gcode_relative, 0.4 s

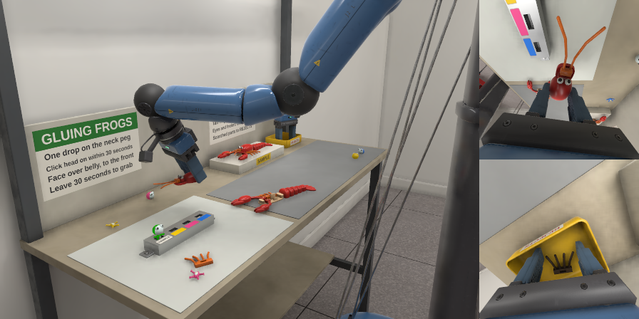R 491 -582 14, 0 0 -100, 57 82 0, 63. L 541 190 110, -24 -40 -88, 85 -52 0, 37. Base. Camera 113 1032 428, 33 -90 -29, -94 -34 -1

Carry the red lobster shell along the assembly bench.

T1 G91 G1 X0.0 Y2.0 Z28.8
T2 G91 G1 X0.0 Y0.0 Z0.0 A0.0 B0.0 C0.0 S26.7
